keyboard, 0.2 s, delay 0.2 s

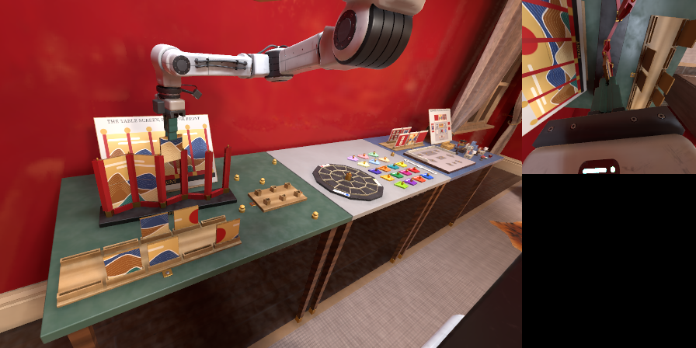R -255 296 742, 0 100 -1, 74 0 -68, 4. Base. Camera 570, 6 47 88, 99 -13 0

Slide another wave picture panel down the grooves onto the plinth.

> f33 x4
